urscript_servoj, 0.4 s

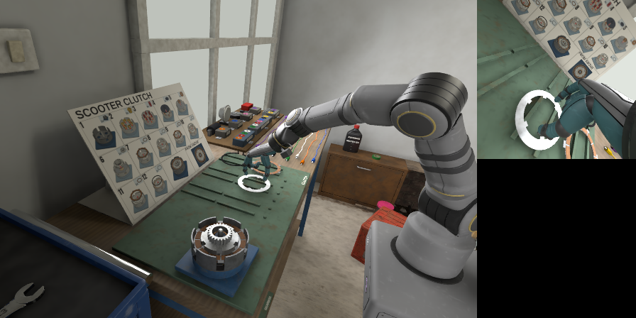R joints 134 -36 110 111 78 39 -68, 529 -62 868, 0 0 -100, 100 2 0, 33, tips 13 8 105, 13 71 105, 5 36 62. Torso joints 455. Base. Camera 303 620 1279, 35 -82 -45, -90 -42 7
servoj([2.3363, -0.6225, 1.9148, 1.9437, 1.3614, 0.6880, -1.1931])
rq_move(151)
set_thumb([0.013, 0.008, 0.105])
set_index([0.013, 0.071, 0.105])
set_middle([0.005, 0.036, 0.062])
set_torso([0.455])
set_base([0.000, 0.000, 0.0000])

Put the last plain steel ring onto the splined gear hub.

servoj([2.3711, -0.6439, 1.9572, 1.9447, 1.4101, 0.6728, -1.2346])
rq_move(150)
set_base([0.000, 0.000, -0.0003])
